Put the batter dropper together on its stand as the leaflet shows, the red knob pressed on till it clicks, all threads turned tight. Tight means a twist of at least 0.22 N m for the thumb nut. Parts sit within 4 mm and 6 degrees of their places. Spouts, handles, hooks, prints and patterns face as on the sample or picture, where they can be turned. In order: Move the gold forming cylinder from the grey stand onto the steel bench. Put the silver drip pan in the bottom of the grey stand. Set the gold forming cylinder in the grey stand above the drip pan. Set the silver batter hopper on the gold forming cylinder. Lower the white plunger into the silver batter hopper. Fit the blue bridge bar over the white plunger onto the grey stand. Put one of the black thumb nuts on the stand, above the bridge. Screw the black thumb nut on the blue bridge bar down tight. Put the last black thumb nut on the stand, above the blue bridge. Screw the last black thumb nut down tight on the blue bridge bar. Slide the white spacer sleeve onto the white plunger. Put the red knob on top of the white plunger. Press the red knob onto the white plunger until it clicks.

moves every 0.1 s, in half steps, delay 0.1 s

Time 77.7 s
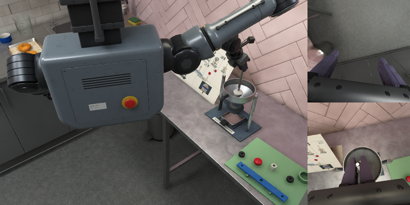C541 R602707544547582533558500418012e594594477 L383738586500600500401500483094e392691496

R500510500
R500510500
R500510500
R500510502
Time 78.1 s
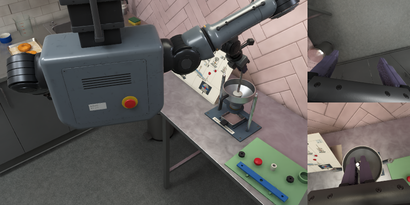C541 R602709544547582533558500418012e594596477 L383738586500600500401500483094e392691496

R500510502
R500510500
R500508500
R500510500
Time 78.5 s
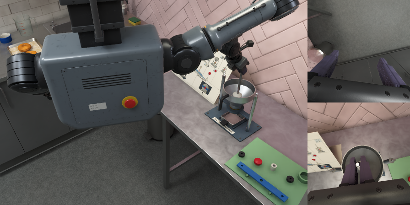C541 R602711544547582533558500418012e595598478 L383738586500600500401500483094e392691496

R500510500
R500510500
R500510500
R500510500
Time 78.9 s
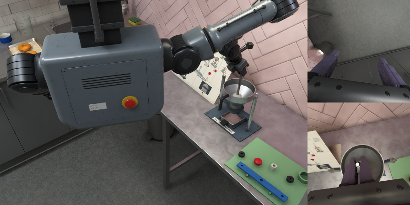C541 R602714544547582533558500418012e596600478 L383738586500600500401500483094e392691496

R500508500
R500508500
R500510500
R500510500
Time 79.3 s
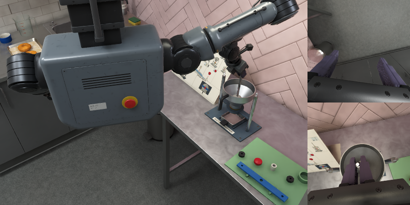C541 R602716544547582533558500418012e597602479 L383738586500600500401500483094e392691496

R500510500
hold
hold
hold
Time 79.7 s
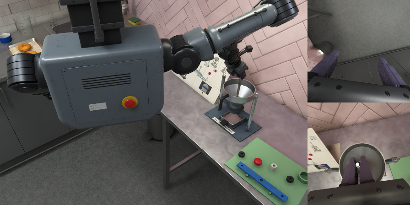C541 R602717544547582533558500418012e597603479 L383738586500600500401500483094e392691496

R500508500
R500518500
R500524500
R502526500500498500500
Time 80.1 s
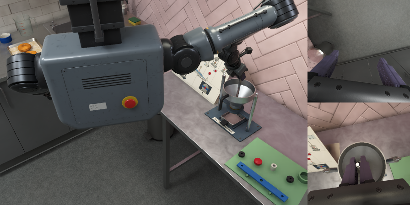C541 R602721544547582533558500418012e598607480 L383738586500600500401500483094e392691496

R500522500
R500514500500500500516
R500506500
hold
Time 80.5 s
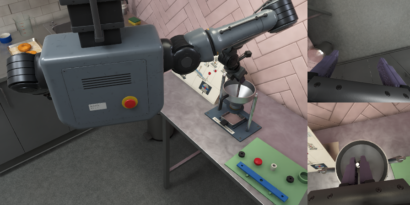C541 R602724544547582533558500419013e599610480 L383738586500600500401500483094e392691496

hold
hold
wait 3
R489480493
R477462482500502502524e486456501
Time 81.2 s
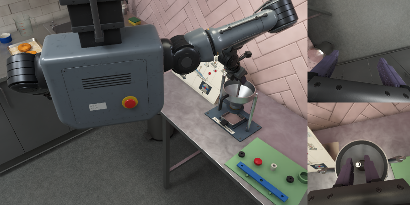C541 R601724544547582533558500419028e598608480 L383738586500600500401500483094e392691496

R475460462498508502500
R479474440498516502500
R490502425498526504500
R502528418496532506500
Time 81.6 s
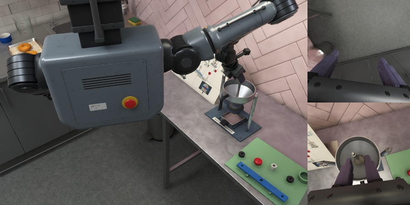C541 R596717534548583529551500414045e596600479 L383738586500600500401500483094e392692496

R509542414496536506500
R511544415498536506500
R511546415498536506500
R511546417498534506500
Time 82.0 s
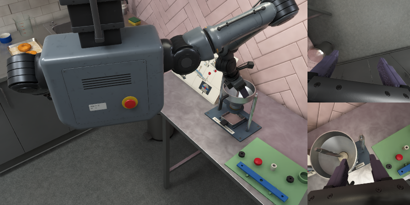C541 R598726515550585513526500403052e597604479 L383738586500600500401500483094e392692496

R511546417500534506500
R510546419500536506500
R510548419500536506500
R512548419500536506500
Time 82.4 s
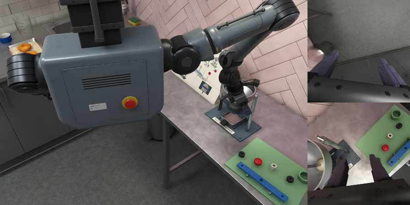C541 R601736497548588500499500400052e599608479 L383738586500600500401500483094e392692496

R512548419500534506500
R510550423502534506500
R510550423501536508500
R512552423502536506500
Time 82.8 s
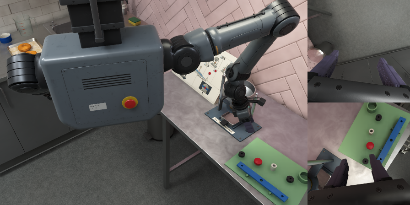C541 R603747479542590488473500404052e600614478 L383738586500600500401500483094e392692496

R512552425502534506500
R510554427504534506500
R512556427504536504500
R512556429504536504500
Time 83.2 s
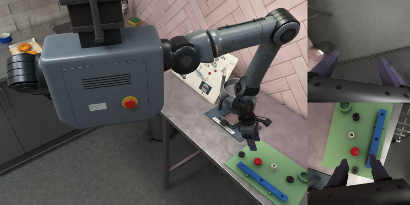C541 R606759463534592479448500415052e602622476 L383738586500600500401500483094e392692496

R512558431504534506500
R513558437504532506500
R512550449504528504500
R507538462504522502500
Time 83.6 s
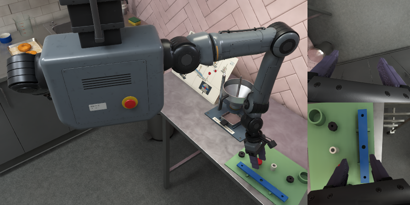C541 R608772448524594474428499431052e603632473 L383738586500600500401500483094e392692496

R504520480
hold
R502498502500500500500
hold
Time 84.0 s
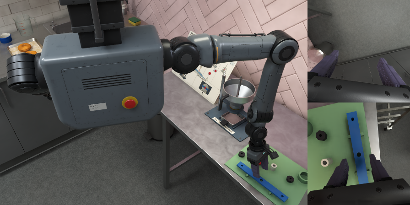C541 R609776444522594474423500436052e603635472 L383738586500600500401500483094e392692496

R502502500
R504518496
R507534491
R509546485
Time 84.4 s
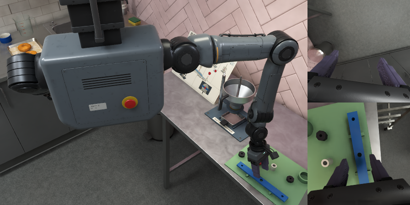C541 R610778444521594474423500436052e603638471 L383738586500600500401500483094e392692496

R511550483
R509542487
R507526492
R504512498
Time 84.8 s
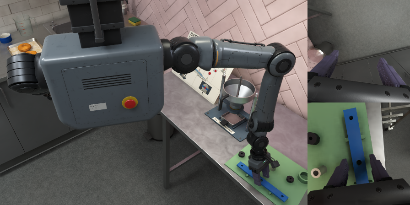C541 R612788441521594474423500436052e602647468 L383738586500600500401500483094e392692496

hold
hold
R500500500500500500460
R500500500500500500460
R500500500500500500460
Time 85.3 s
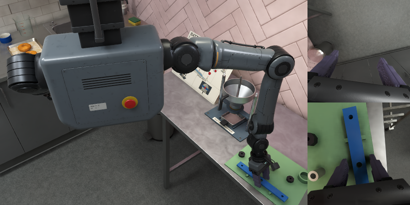C541 R612789440521594474423500436052e602647468 L383738586500600500401500483094e392692496

hold
R500500500500500500461
hold
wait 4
R500486500
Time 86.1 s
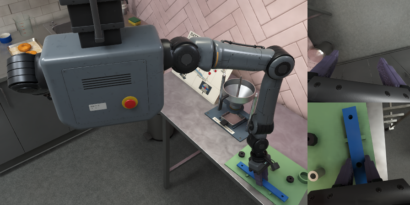C541 R612789440521594474423500436030e602647468 L383738586500600500401500483094e392692496

R502470502500496500500
R505456510500484498500
R507450519500470500500
R508450527500464500500
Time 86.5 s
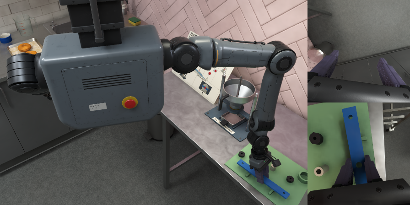C541 R613782442524594476429500430030e603639471 L383738586500600500401500483094e392692496

R510452531500464500500
R507454535500464500500
R509456537500462500500
R509456539500462500500
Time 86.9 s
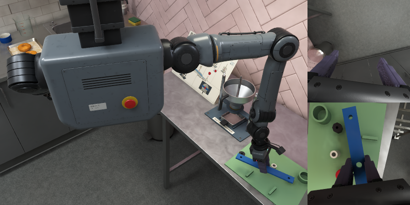C541 R614771449530594483451500413030e603629474 L383738586500600500401500483094e392692496

R509458541500464500500
R509458543500464500500
R507458543500464500500
R507460543500462500500
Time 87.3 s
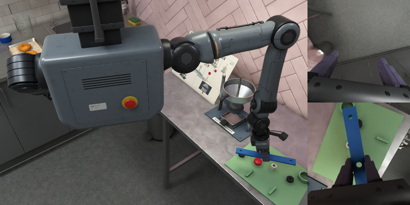C541 R616762458533594492478500402030e601619477 L383738586500600500401500483094e392692496

R507462543500462500500
R507460543500464500500
R505460544500464500500
R505460544500464500500
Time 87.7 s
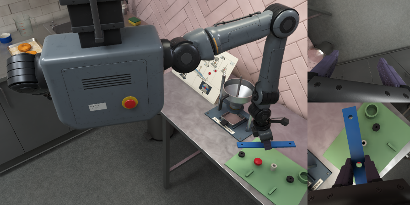C541 R618753468534594501506499400030e599610480 L383738586500600500401500483094e392692496

R503460544502464500500
R503462544502462500500
R503462544500462500500
R503462544500464500500
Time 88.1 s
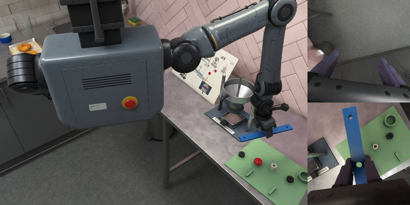C541 R618744477532594512534500406030e595602483 L383738586500600500401500483094e392692496

R500462546500464500500
R501462544500464500500
R500462546500464502500
R498462546500462502500
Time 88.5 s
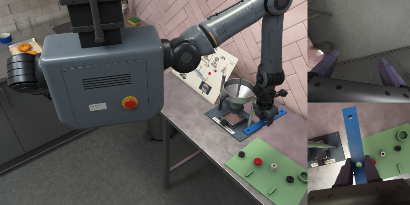C541 R618736487528594520559500419030e591595486 L383738586500600500401500483094e392692496

R498464546500462500500e478472518
R496464546500464500500
R496464546500464500500
R494464546502464500500
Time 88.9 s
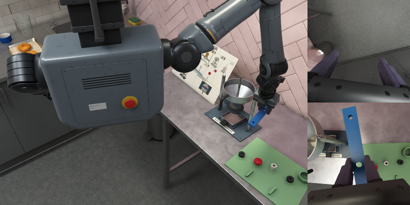C541 R618728498521594526579500439030e586588489 L383738586500600500401500483094e392691496

R494466548502464500500
R492466550500462500500
R492468548500462500500
R490470547500464500500
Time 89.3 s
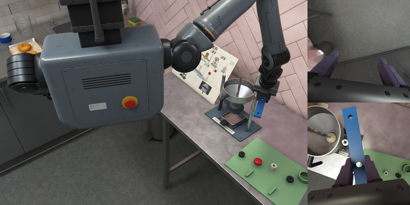C541 R616720508512594531593500464030e582583491 L383738586500600500401500483094e392691496

R488470549500464500500e478486518
R488470549500464500500
R486472549500464500500
R484476549500462500500
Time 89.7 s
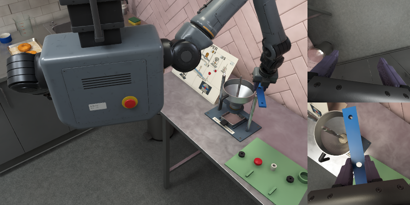C541 R614714519503594533600500491030e577580495 L383738586500600500401500483094e392691496

R482480551500462500500
R480484551500464500500
R478488550500464500500
R474496550500464500500
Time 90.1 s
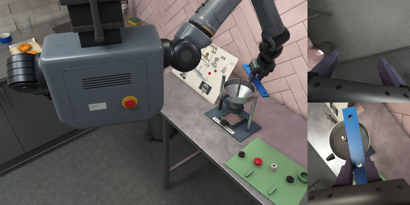C541 R609710530494594533598500520030e574580498 L383738586500600500401500483094e392691496

R470502550500464502500e502508506
R468510546500462502500e508514507
R469518540502464500500e503520518
R474522530502470500500
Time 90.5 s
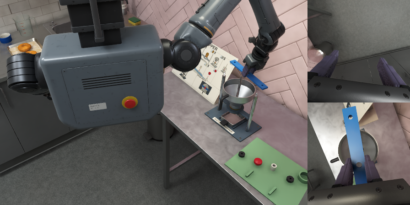C541 R603711540484594529588501547030e575583501 L383738586500600500401500483094e392692496

R480518519500478500500
R489510509
R496504504500498500500
hold
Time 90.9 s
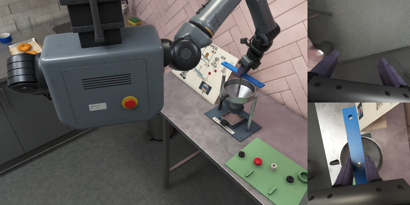C541 R599715544480594527582500558030e575585504 L383738586500600500401500483094e392692496

hold
hold
R502502498
R502504498
R500506500
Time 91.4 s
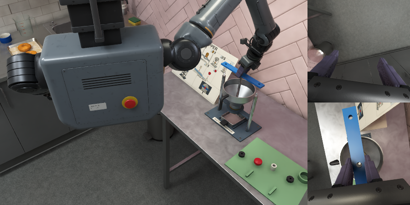C541 R599715544480594527582500558030e575586504 L383738586500600500401500483094e392692496

R500508502
R500510500
R500508500
R500508500
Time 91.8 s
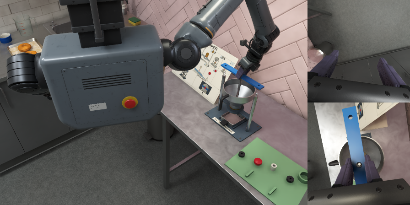C541 R599717544480594527582500558030e576587504 L383738586500600500401500483094e392692496

R502508500
R502510500
R500510500
R500508500
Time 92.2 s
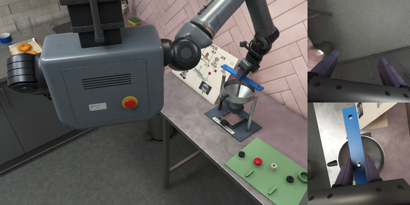C541 R599720544480594527582501558030e577589505 L383738586500600500401500483094e392692496

R500508500
R500508500
R500508500
R500508500
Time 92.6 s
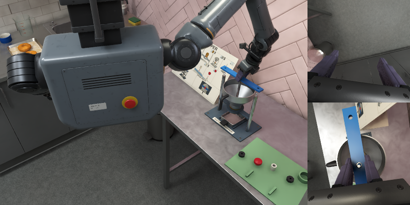C541 R599721544480594527582500558030e578590505 L383738586500600500401500483094e392692496

R500508500
R500508500
R500508500
R500508500
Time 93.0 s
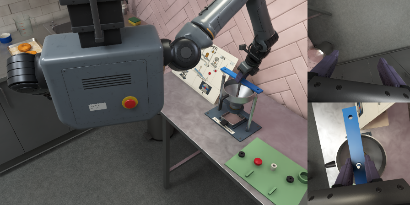C541 R599723544480594527582500558030e578592505 L383738586500600500401500483094e392692496

R500508500
R500508500
R500508500
R500508500
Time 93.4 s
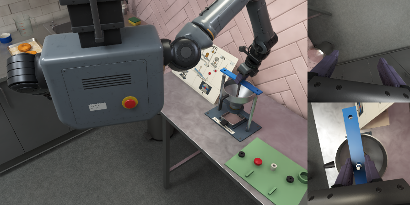C541 R599725544480594527582500558030e579593505 L383738586500600500401500483094e392692496

R500510500
R500510500
R500510500
R500508500
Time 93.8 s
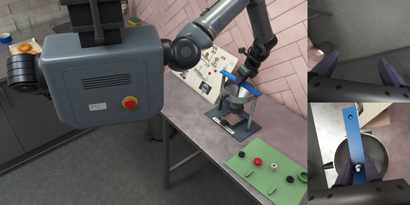C541 R599728544480594527582500558030e580595505 L383738586500600500401500483094e392692496

R500508500
R502510500
R500510500
R500510500
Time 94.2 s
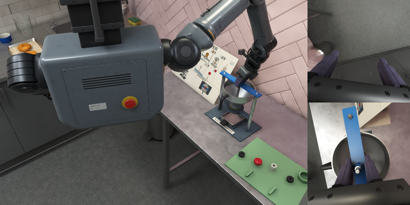C541 R599730544480594527582500558030e581597506 L383738586500600500401500483094e392692496

R500508500
R500504500
hold
hold
R500500500500500500516
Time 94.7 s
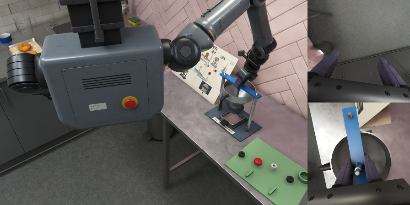C541 R599731544480594527582500558030e582598506 L383738586500600500401500483094e392692496

hold
hold
hold
hold
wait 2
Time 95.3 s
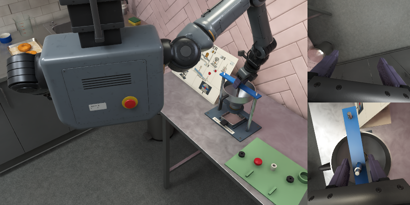C541 R599731544480594527582500558046e582598506 L383738586500600500401500483094e392692496

hold
R506476494
R514454481500502500497e485464493
R534454455498510498500
R554470426494520496500
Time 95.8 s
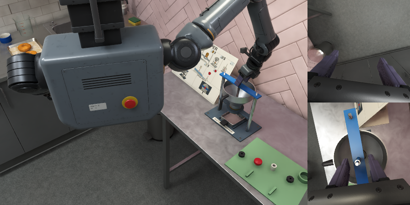C541 R603724539482595527583500555046e579592504 L383738586500600500401500483094e392692496

R563486411492526495500
R563496409492526497500
R560504406492526497500e518504479
R560510404492526497500
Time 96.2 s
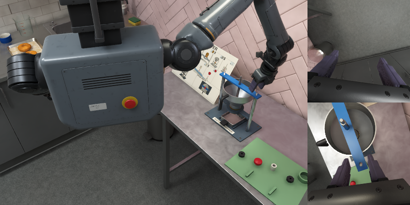C541 R617722519490596525593500538043e583590497 L383738586500600500401500483094e392692496

R558518406492524497500
R554526406490526497500
R550534406490526497500
R545542407492526497500
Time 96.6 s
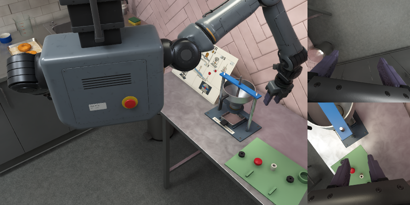C541 R629728498496598520598501519043e589596492 L383738586500600500401500483094e392692496

R541548409492526497500
R539554411492526499500
R533560414490526499500
R529566416490526499500
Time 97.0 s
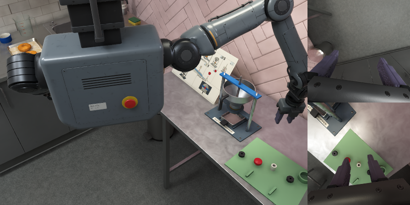C541 R637739478500599514600501499043e597607484 L383738586500600500401500483094e392692496

R527570418492526499500
R524574420492524499500
R520578423492524501500
R516580427492526501500
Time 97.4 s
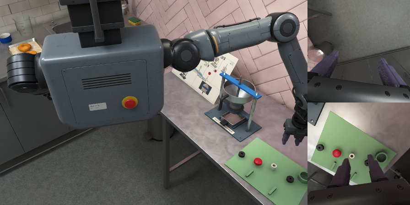C541 R642756461501600507598501480043e602624476 L383738586500600500401500483094e392692496

R512582429492526501500
R509582433492526501500
R506570446492520501500
R503552462494514500500
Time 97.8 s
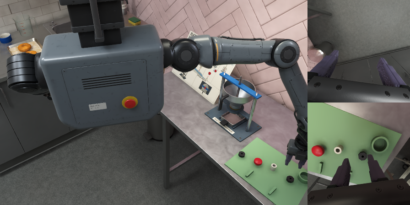C541 R644773446500600501593501462043e603642466 L383738586500600500401500483094e392692496

R503526482498508500500
R503508492
hold
hold
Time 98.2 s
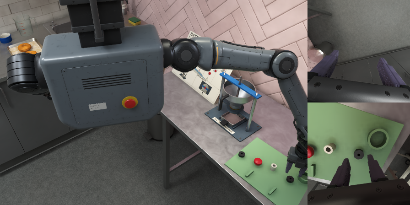C541 R645777444500600500591500459043e603646464 L383738586500600500401500483094e392692496

R498516500
R500536498
R498552498
R498556500
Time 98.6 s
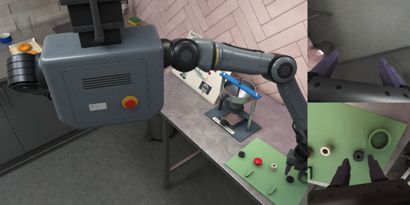C541 R645783444500600500591501459043e601652461 L383738586500600500401500483094e392692496

R500546500
R500528500
R502512500498498498500
hold
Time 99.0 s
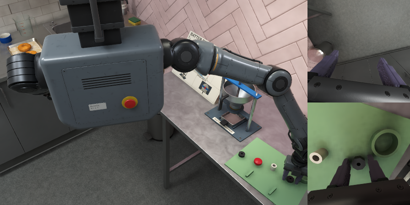C541 R644790444500600500591500460043e599660458 L383738586500600500401500483094e392692496

R500500500500500500500
R500500498500500500460
R500500498500500500460
R500500500500500500460
